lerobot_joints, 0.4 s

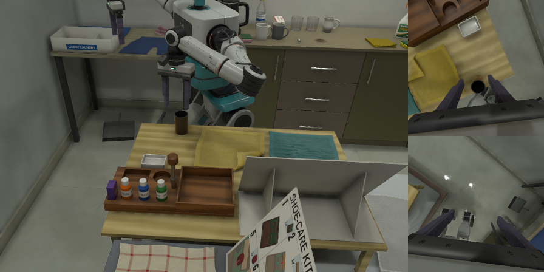R joints 131 46 -104 107 -59 97 -120, 390 -204 257, 0 0 -100, 0 -100 0, 128. L joints 68 79 -46 135 -81 110 100, 307 330 151, 4 5 -100, 70 -72 -1, 72. Torso joints 259. Base. Camera 718 1435 809, -36 -75 -56, -91 42 2
{"right_j1.pos": 131.0, "right_j2.pos": 46.2, "right_j3.pos": -104.4, "right_j4.pos": 107.5, "right_j5.pos": -58.7, "right_j6.pos": 96.9, "right_j7.pos": -120.3, "right_grip.pos": 100, "left_j1.pos": 68.0, "left_j2.pos": 78.6, "left_j3.pos": -45.9, "left_j4.pos": 134.6, "left_j5.pos": -80.6, "left_j6.pos": 109.9, "left_j7.pos": 99.5, "left_grip.pos": 57, "t1.pos": 258.5, "forward.pos": 0.0, "left.pos": 0.0, "turn_left.pos": 0.0}

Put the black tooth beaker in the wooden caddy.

{"right_j1.pos": 131.0, "right_j2.pos": 46.2, "right_j3.pos": -104.4, "right_j4.pos": 107.5, "right_j5.pos": -58.7, "right_j6.pos": 96.9, "right_j7.pos": -120.3, "right_grip.pos": 100, "left_j1.pos": 62.1, "left_j2.pos": 81.8, "left_j3.pos": -48.1, "left_j4.pos": 142.0, "left_j5.pos": -81.2, "left_j6.pos": 101.5, "left_j7.pos": 101.1, "left_grip.pos": 57, "t1.pos": 258.5, "forward.pos": -0.1, "left.pos": 0.0, "turn_left.pos": 0.0}
